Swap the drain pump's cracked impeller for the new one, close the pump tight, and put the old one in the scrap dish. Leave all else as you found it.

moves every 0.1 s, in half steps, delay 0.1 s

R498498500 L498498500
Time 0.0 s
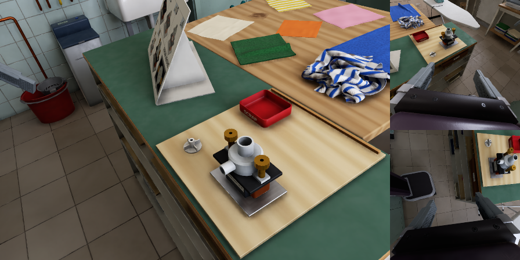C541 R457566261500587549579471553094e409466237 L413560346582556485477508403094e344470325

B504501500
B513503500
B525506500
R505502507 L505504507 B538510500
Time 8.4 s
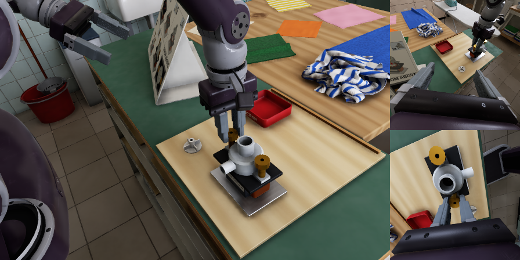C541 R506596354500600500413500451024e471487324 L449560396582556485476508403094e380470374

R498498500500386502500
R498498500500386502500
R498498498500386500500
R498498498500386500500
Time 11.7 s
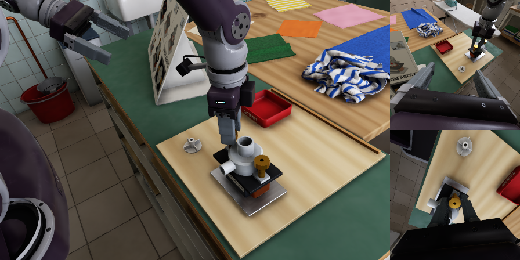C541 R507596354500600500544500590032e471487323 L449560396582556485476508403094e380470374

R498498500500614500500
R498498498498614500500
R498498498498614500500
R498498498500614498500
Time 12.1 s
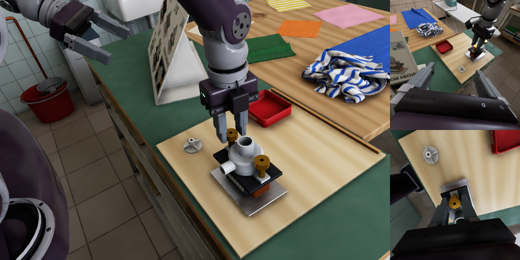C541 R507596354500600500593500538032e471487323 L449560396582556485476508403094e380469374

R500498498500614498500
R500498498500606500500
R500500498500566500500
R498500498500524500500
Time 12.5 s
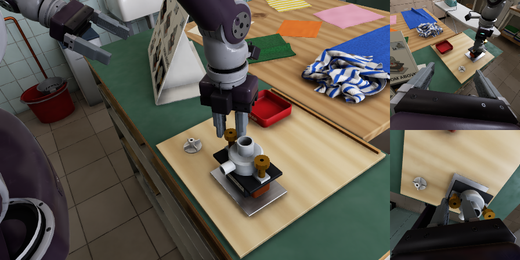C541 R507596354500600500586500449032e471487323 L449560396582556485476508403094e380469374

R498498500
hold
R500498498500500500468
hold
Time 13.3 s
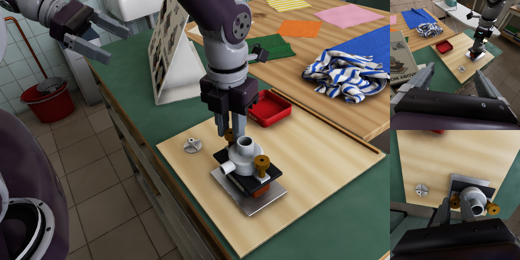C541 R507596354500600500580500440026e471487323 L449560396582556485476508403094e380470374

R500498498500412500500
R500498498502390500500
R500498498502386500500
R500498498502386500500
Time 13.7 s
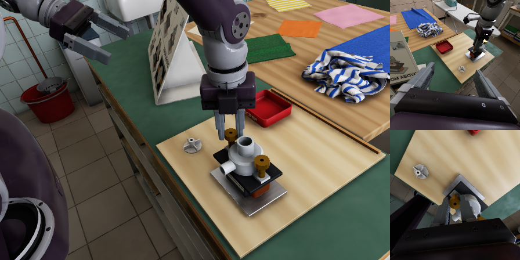C541 R507596354500600500600500499026e471487323 L449560396582556485476508403094e380470374

R502498498500384500500
R502498498500384500500
R502498498500384500500
R502498498502386500500
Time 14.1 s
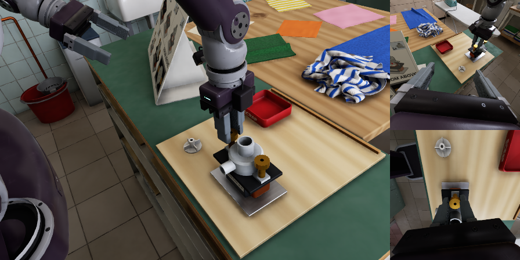C541 R506596354500600500568500574026e471487323 L449560396582556485476508403094e380470374

R502498500502386500500
R504498499500384500500
R504498499500384500500
R504498499502386498500e505494503 Le500500498
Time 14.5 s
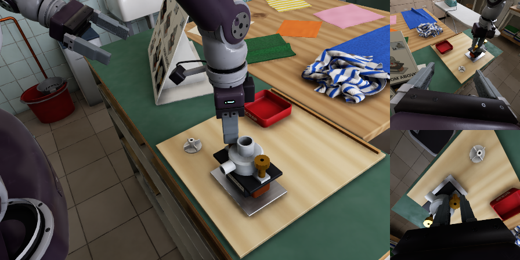C541 R506596354499600500491500600026e471487323 L449560396582556485476508403094e380470374

R502498500502386498500
R502498502502384500500
R502498502502384500500
R502498502502386500500
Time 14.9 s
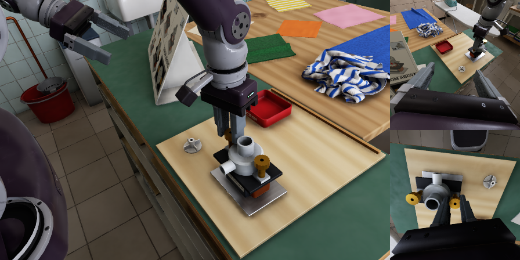C541 R506596354500600500427500568026e471487324 L449560396582556485476508403094e380470374

R500498502502386498500
R500498500502384498500
R500498500502384498500
R500498500502386500500
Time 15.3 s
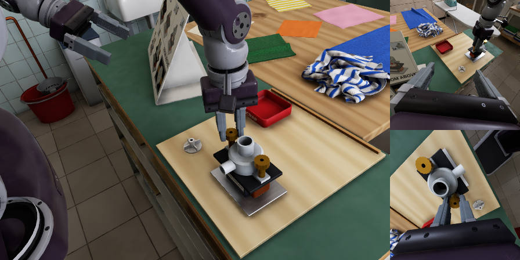C541 R507596354500600500402500480024e471487324 L449560396582556485476508403094e380470374

R500498500502388500500
R500498500502386500500
R500496500502386500500
R500496500502386500500
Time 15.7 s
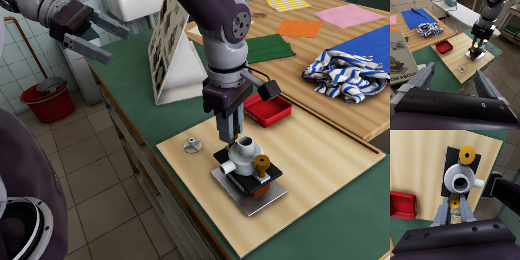C541 R507596354500600500440500420024e471487324 L449560396582556485476508403094e380470374

R500496500502386500500
R500496500502386500500
R500496500502394500500
R500496500502432500500
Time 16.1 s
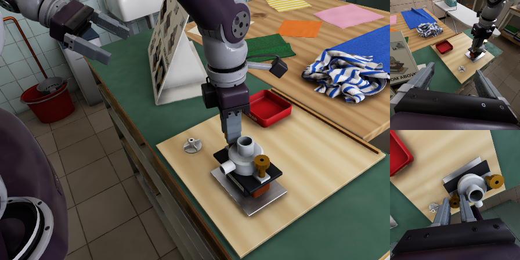C541 R507596354500600499529499404024e471487324 L449560396582556485476508403094e380470374

R500496500502474500500
hold
hold
R500498500502548500510
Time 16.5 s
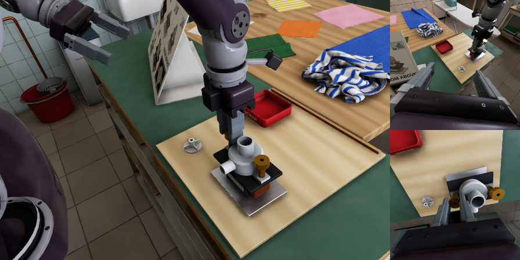C541 R507596354500600499548499412024e471487324 L449560396582556485476508403094e380470374

R500498500502594500508
R498498498500614500500
R497498496500614500500
R497498496500614500500
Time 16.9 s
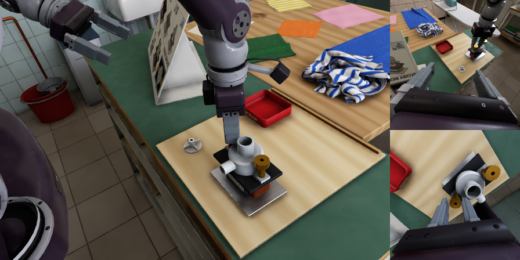C541 R507596354500600500486500401032e471487324 L449560396582556485476508403094e380470374

R498498498500614500500
R498498500500614500500
R498500498500614500500
R498500498500614500500
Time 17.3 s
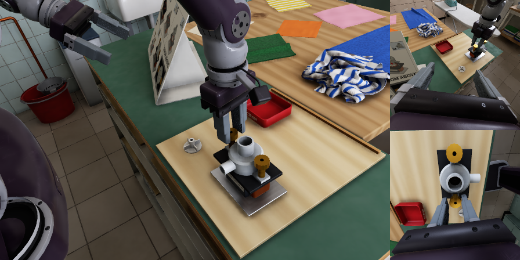C541 R507596354500600500423500436032e471487323 L449560396582556485476508403094e380470374

R498498498498614500500
R500498498498614500500
R500498498500614500500
R498498498500614500500
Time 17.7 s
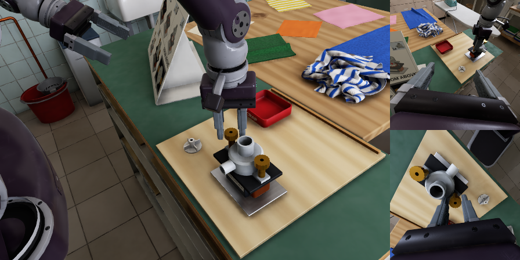C541 R507596354500600500401500514032e471487323 L449560396582556485476508403094e380470374

R498498498500614500500
R498498498500614500500
R498498498500612500500
R498498500500614500500
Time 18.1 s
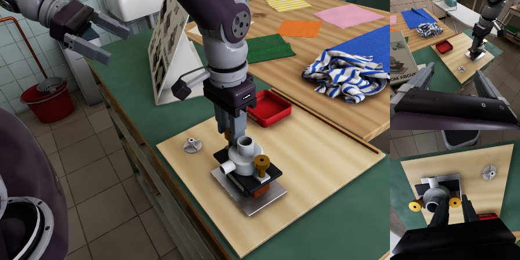C541 R507596354500600500453500588032e471487323 L449560396582556485476508403094e380470374

R500498500500614500500
R500498498500614500500
R498498498500614500500
R498498498500614500500
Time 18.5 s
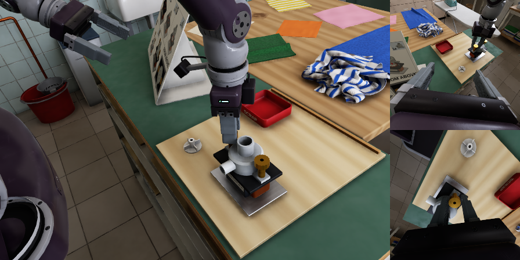C541 R507596354500600500534500594032e471487323 L449560396582556485476508403094e380470374

R498498498500614500500
R500498498500614498500
R500498498500614498500
R498498500500614500500
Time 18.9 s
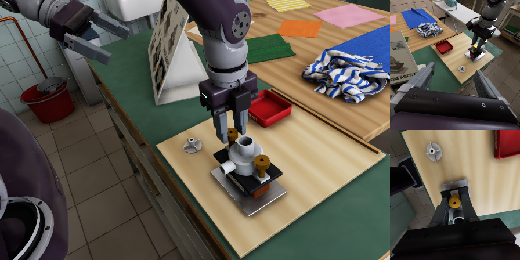C541 R507596354500600500593500538032e471487323 L449560396582556485476508403094e380470374

R498498500500614500500
R500500498500612500500
R500498498500606500500
R498498498500568500500
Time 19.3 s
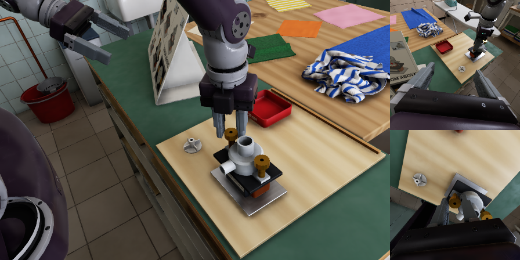C541 R507596354500600500594500466032e471487323 L449560396582556485476508403094e380470374

hold
hold
R500498498500500500500
hold
R500498498500500500468
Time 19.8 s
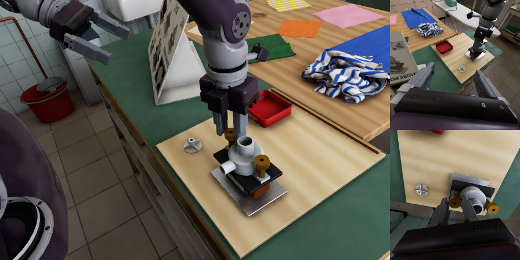C541 R507596354500600500580500440032e471487323 L449560396582556485476508403094e380470374

hold
hold
hold
R500500498500492500500
R500498498500454500500
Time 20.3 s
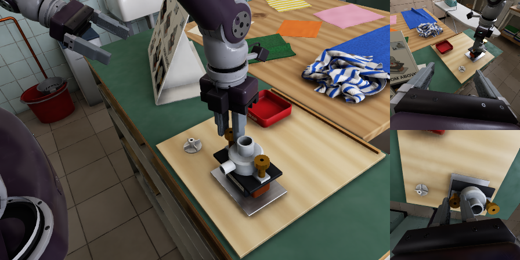C541 R507596354500600500580500440026e471487323 L449560396582556485476508403094e380470374

R500498498500412500500
R500498498500390500500
R500498498500386500500
R500498498502384500500
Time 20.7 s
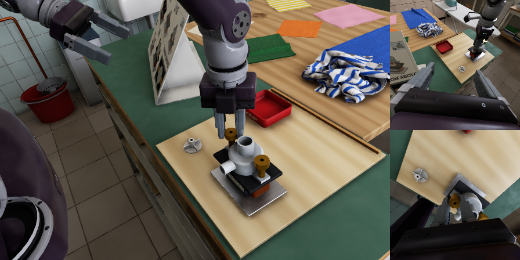C541 R507596354500600500599500488026e471487323 L449560396582556485476508403094e380470374

R500498498502384500500
R500498498500386500500
R500498498500386500500
R500498498500386500500
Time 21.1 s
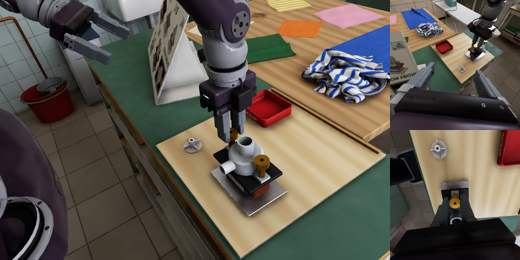C541 R507596354500600500581500558026e470487323 L449560396582556485476508403094e380470374

R500498498502386500500
R500498500502384500500
R502498500502384500500
R502498500502386500500
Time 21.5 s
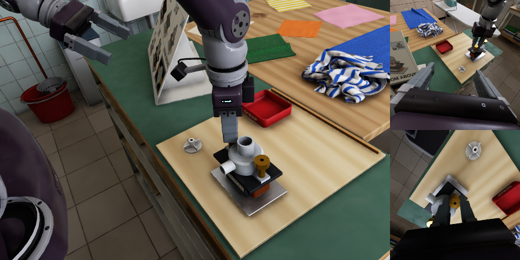C541 R506596354500600500501500600026e470487323 L449560396582556485476508403094e380470374

R500498500502386500500
R500498500502386500500
R500498500502386500500
R500498500502386500500
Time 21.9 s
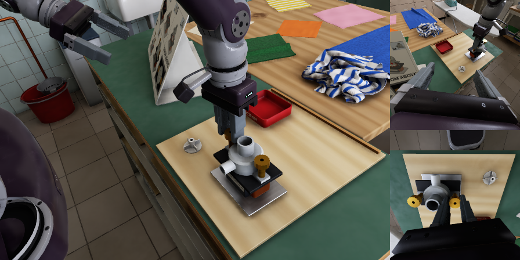C541 R507596354500600500426500567026e470487323 L449560396582556485476508403094e380470374

R500498500502386500500
R500498500502386500500
R500498500502386500500
R500498500500386500500
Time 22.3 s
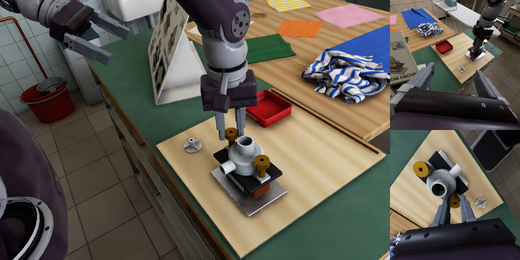C541 R507596354500600500400500490026e470487323 L449560396582556485476508403094e380470374

R500498500500386500500
R498498500500386500500
R498498500500386500500
R498498500500386502500
